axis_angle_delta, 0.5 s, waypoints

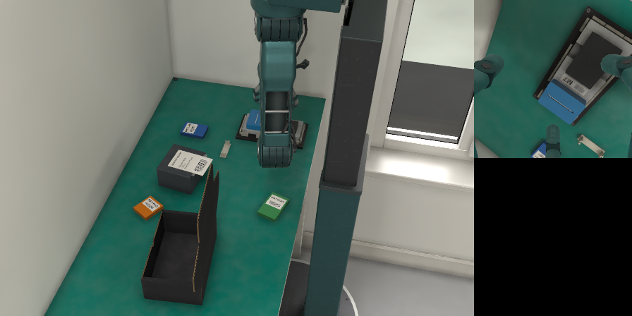R 122 -318 144, 0 -35 -94, 1 94 -35, 112, tips 0 -65 153, 55 32 153, -56 32 153. Base. Camera -121 1250 1340, 17 -71 -68, -97 -23 0

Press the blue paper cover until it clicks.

position: -0.9 0.0 1.9; rotation: -0.13 0.70 -0.70 0.7; gripper: 11.4; thumb: 0.0 -0.1 0.0; index: 0.0 0.0 0.0; middle: 0.0 0.0 0.0
base: 0.0 0.0 0.0
